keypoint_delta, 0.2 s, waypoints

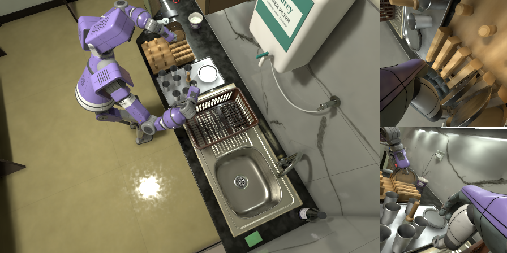R -17 1238 684, 0 90 43, 33 -41 85, 42, tips 15 18 125, 24 75 125, 7 75 125, -10 40 66. L -158 1296 1190, 29 58 76, -63 -49 61, 27, tips 15 -25 124, 24 -67 125, 7 -68 125, -10 -41 64. Base. Camera 2293, -2 94 35, 100 2 0

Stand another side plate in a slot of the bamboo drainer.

R500500500498502496501498504t500500500i500500500m500500500r500500499 L500500500503502497497498503t501500500i500500500m500501500r500500501
